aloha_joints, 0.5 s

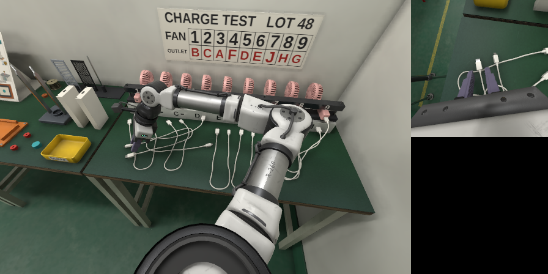R joints 40 90 -91 111 108 -65 -38, 663 234 836, -13 49 -87, 97 25 0, 25. Torso joints 554. Base. Camera 248 -3 1342, 66 -2 -75, -4 -100 0
[0.693, 1.570, -1.582, 1.929, 1.881, -1.131, -0.659, 0.23, 0.554, 0.000, 0.000, 0.000]

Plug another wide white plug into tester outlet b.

[0.607, 1.599, -1.676, 1.924, 1.801, -1.088, -0.579, 0.23, 0.554, 0.000, 0.000, 0.000]
